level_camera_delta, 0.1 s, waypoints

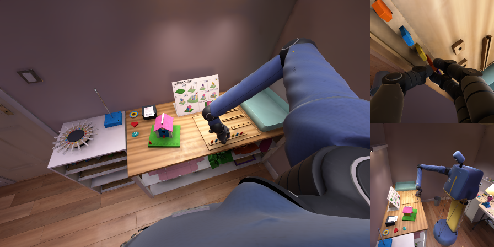R 301 843 569, 46 84 29, 21 -42 88, 0, tips 0 -9 176, 15 10 178, -15 5 176. Base. Head -22 50. Camera 905, 0 77 64, 100 0 0

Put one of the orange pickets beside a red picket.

R497462498500501499500t500505498i500494498m500500500 B500500500 E501498
